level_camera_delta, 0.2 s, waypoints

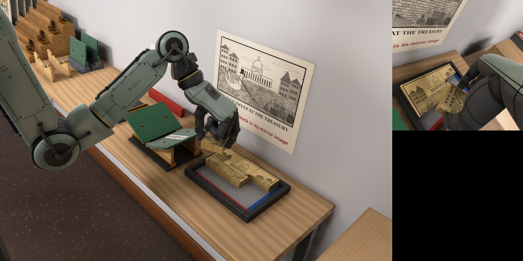R 73 513 748, -2 100 1, 92 2 -40, 35, tips 20 20 149, 19 93 150, 8 55 76, -13 51 67. Base. Camera 646, 3 55 84, 100 -5 0

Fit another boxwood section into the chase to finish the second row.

R543522456498525499485t501511499i502489499m500500500r500499500 B500500500
